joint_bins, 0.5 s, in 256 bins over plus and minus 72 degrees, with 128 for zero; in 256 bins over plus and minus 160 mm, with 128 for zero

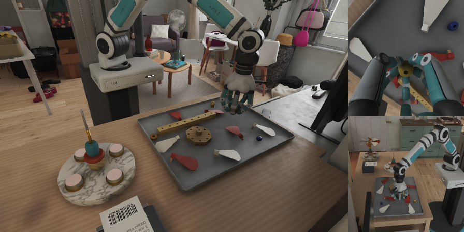R joints -28 34 88 0 58 122, 583 284 62, 0 0 -100, -6 -100 0, 28, tips 0 -22 146, 21 -7 147, 13 18 146, -13 18 147, -21 -7 146. Torso joints 580. Base. Camera 959 -258 431, -68 47 -56, 55 83 3

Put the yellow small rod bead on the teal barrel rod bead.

142 110 140 128 134 115 21 128 128 128 128 128 128 128 128 128 128 128 128 128 128 128 128 128 128 128
